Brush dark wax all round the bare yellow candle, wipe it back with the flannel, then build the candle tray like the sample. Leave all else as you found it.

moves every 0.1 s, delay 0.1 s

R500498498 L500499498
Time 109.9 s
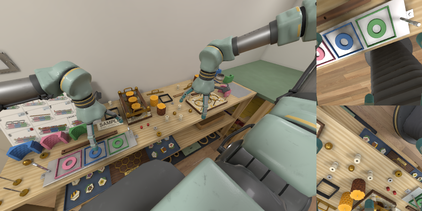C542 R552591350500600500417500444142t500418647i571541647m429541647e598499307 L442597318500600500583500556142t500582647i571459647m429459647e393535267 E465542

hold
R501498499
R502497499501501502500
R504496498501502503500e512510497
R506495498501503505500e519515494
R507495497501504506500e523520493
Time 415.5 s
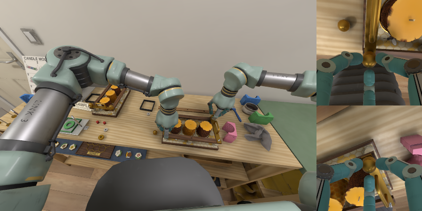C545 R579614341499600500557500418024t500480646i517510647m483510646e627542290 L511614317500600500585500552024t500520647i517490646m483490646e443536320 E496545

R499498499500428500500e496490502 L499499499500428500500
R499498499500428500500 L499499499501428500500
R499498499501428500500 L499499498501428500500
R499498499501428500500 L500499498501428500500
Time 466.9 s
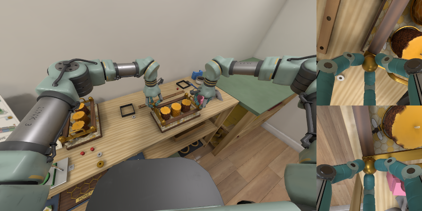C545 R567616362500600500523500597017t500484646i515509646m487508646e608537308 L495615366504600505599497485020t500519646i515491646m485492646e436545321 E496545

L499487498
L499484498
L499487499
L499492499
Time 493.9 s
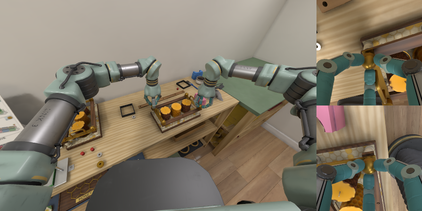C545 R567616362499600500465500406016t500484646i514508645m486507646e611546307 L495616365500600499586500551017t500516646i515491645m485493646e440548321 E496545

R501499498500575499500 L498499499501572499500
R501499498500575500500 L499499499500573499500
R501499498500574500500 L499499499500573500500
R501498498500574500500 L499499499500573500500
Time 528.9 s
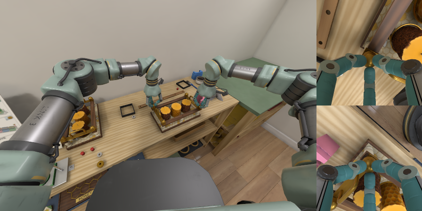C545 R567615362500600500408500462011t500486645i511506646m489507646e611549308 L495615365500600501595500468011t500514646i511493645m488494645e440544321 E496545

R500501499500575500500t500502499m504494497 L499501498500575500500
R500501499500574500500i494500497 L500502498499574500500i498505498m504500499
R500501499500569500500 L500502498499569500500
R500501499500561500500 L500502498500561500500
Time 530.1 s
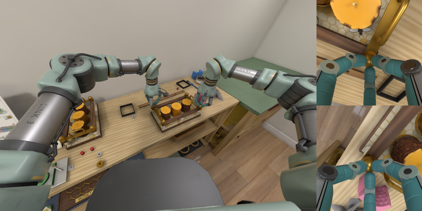C545 R567614362500600501447499585010t500487645i512506645m489507645e612553307 L495614365500600501484501401011t500513645i512493645m488494645e441541321 E496545

Rt500501499i496499498m503497498 Lt500499499i499503499m503499499
Rt500496501i501502500m498500500 Lt500501500i499500500m500501500
Rt500491502i507505501m492503501 Lt500502500i501499500m498500500
Rt500490502i508506502m490504502 Lt500503500i503498500m497499500
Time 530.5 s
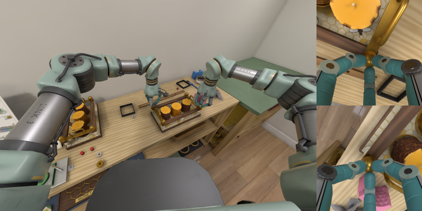C545 R567615362500600501447499585012t500485645i512506645m489508645e612553307 L495614365500600501483501401011t500514645i512493645m488494645e441541321 E496545

Ri509505502m491505502 Lt500504500i504498500m496498500
Ri504503501m496502501 Lt500507501i507496501m493496501
Ri502501500 Lt500508501i507497501m493495501
Lt500506501i504498501m494495501
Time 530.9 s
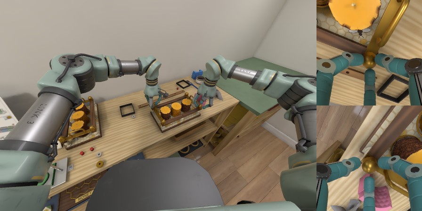C545 R567615362500600500447500585031t500476647i521512647m480512647e612553307 L495615365500600500483500401023t500520645i517490645m483491646e441541320 E496545

Lt500502501i502499501m498498501
hold
R499498499500497500500 L499498499500496500500
R499497499500490500500 L499497499500489500500
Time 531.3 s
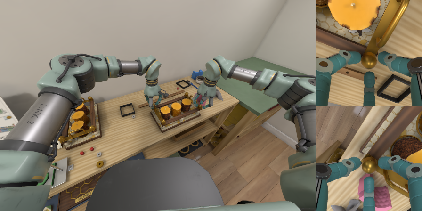C545 R567615362500600501447499585031t500476647i521512647m480512647e612553307 L495615365500600500483500401031t500523647i520489647m479488647e441541320 E496545

R499496499500479500500 L499496499500478500500
R499496498500467499500 L499496499500466500500
R499497498500455499500 L499497498500453500500
R499498498500444499500 L499498498500442500500
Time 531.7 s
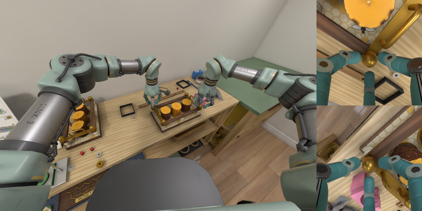C545 R567614362500600500427500569031t500476647i521512647m479512647e612552307 L495614365500600500510500401031t500523647i520489647m479488647e441541320 E496545

R499498499500437500500 L499499498500435500500
R499498499500433500500 L499499498500432500500
R499498499500431500500i499500500 L499499499500430500500
R499499499500430499500 L499499499500429500500e501511502
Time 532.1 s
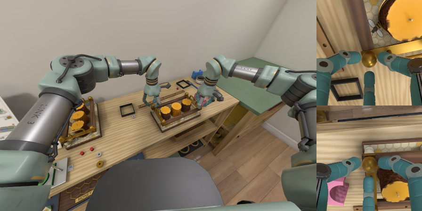C545 R567614362500600500400500505031t500476647i521512647m479509647e611549307 L495614365500600500574500433031t500523647i520489647m479488647e441542320 E496545

R499500499500430499500m500503500 L499499499500431500500
R499499499500431499500m500501500 L499499498501434500500
R499498499500433500500 L499499498501441500500
R499498498500436500500 L499499498501451500500
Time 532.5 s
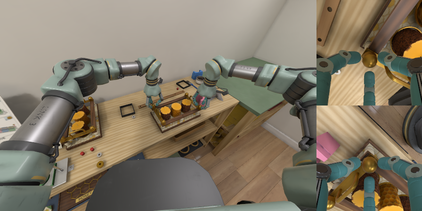C545 R567615362500600500434500425031t500476647i520512647m480512647e611546307 L495615365500600500599500512031t500523647i520489647m479488647e440545321 E496545

R500498498500443500500 L499502498500465500500
R499499499500453500500 L499506498500480500500
R499502499500467500500 L499508499
R499506499500481500500
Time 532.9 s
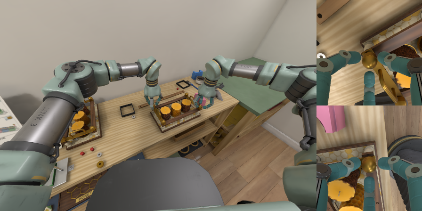C545 R567615362500600500481500402031t500476647i520512647m480512647e610545307 L494616365500600500591500542031t500523647i520489647m479488647e440546321 E496545

R499507498 L499502499
R499505498
hold
hold
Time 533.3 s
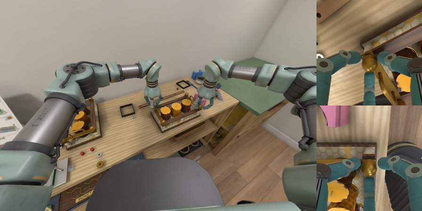C545 R567618362500600500492500400031t500476647i520512647m480512647e610546307 L494618365500600500590500543031t500523647i520489647m479488647e440548321 E496545

hold
Rt500504500i497498500m504498500 Lt500496500i496502500m504502500
Rt500505500i496497500m505497500 Lt500495500m505502500
Rt500505500i496497500 Lt500495500i495502500m505502500
Rt500505500i496497500m505497500 Lt500500499i495503500m505503500
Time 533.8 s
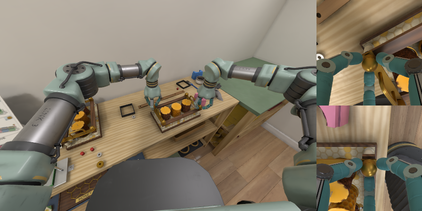C545 R567618362500600500492500400024t500480647i517510647m483510647e610546307 L494618365500600500591500542024t500520647i517490647m482490647e440548321 E496545

Rt500504498i495497497m506496497 Lt500501500m501501500
Rt500514493i483490490m518490489 Lt500490496i489507494m512507494
Rt500522487i473484481m528484480 Lt500479491i478512485m523513485
Rt500525485i470483478m530483477 Lt500479490i477513484m525514484
Rt500524486i471484479 Lt500482491i479512486m522513486
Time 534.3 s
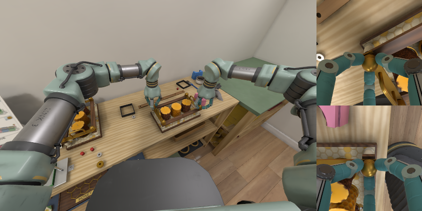C545 R567618362500600500492500400019t500482646i516509646m485509646e610546307 L495618365500600500591500542020t500518646i515492647m484491647e440548321 E496545

Li479513486
hold
R499498499501503500500m529482477 L499498498500503500500
R499498499501508500500 L499498498500508500500
R499498499500516500500 L499498498500516500500
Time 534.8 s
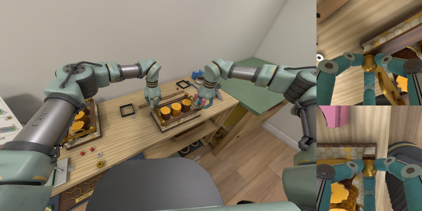C545 R567618362500600500492500400018t500483646i515508646m485509646e610546307 L495618365500600500591500542019t500518646i514491646m485491646e439548321 E496545

R499498499500523500500 L499498499500523500500
R499498499500530500500i470487479 L499498498500530500500i480514486m523511486
R500498499500535500500 L499498498500535500500t500480489i478516483m526512483
R500498499500537500500 L499498498500538500500t500478488i475518481m529513480
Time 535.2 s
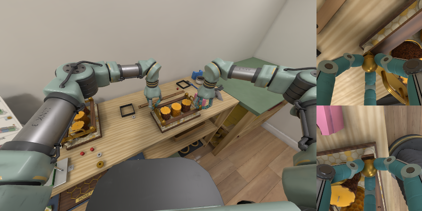C545 R567618362500600500465500406018t500483646i516507646m486510646e611547307 L494618365500600500599500515019t500518646i513490646m484493646e440547321 E496545

R500497499500538500500 L499498498500538500500t500476486i473519477m532514477
R499497499500535500500 L499497498500535500500i473520478
R499498499500531499500i469488479m528480478 L499497498500531499500
R499498499501524500500 L499497498500524500500m532513478
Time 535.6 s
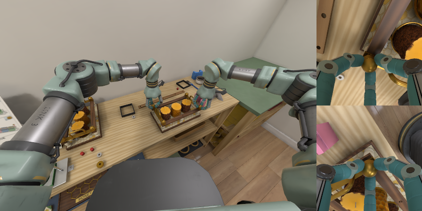C545 R567618362500600500433500426018t500483645i516507646m486510646e611548307 L495618365500600500598500478018t500517646i513490646m484493646e440546321 E496545

R499498498501518500500 L499497498501517500500
L499497498501510500500
hold
Ri468488479m527479478
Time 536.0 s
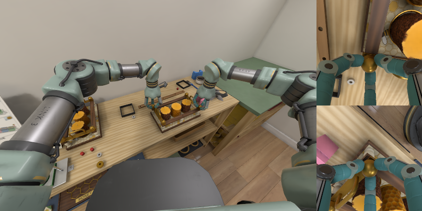C545 R567618362500600501418500443018t500483646i516508646m487510646e611549307 L495618365500600500590500457018t500517646i513490646m484493646e440545321 E496545

Li474521478m532512478
hold
hold
hold
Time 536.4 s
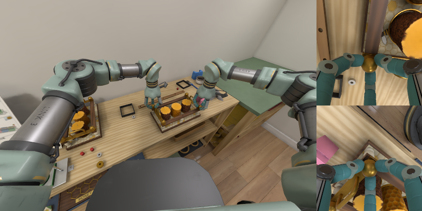C545 R567618362500600501417500444018t500483646i514510646m487510646e611549307 L495618365500600500590500456018t500517646i513491646m484493646e440545321 E496545

hold
R500497498i471485479m526478478 L499496498
Li474522478m533511478
L499495498
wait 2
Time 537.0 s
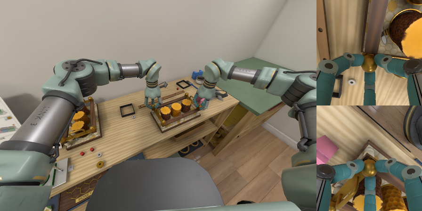C546 R567618362500600500418500443018t500483646i514510646m486510646e611549307 L495618364500600500590500456018t500517646i514491646m485492646e440545320 E496545

Rt500512494i484492491m515488490 Lt500488494i485512490m518507491
Rt500499500i499500500m501500500 Lt500501500i499500500m500501500
Rt500499500i501501500m499501500 Lt500501500i501499500m499499500
Rt500498500i502501500m498501500 Lt500502500i502499500m498499500
Rt500497499i502501499m498501499 L499498498t500503499i502499499m498498499
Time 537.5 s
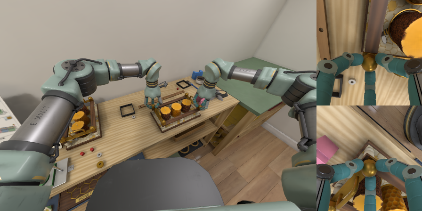C545 R567618362500600501417500444022t500481646i516511646m485511647e611549307 L495617365500600500590500455023t500519646i516489647m483492647e440545320 E496545

Rt500498500i502501500m499500499 Li502499499
Rt500499500 Lt500501500
Lt500501500i503499500m499499500
Lt500501501
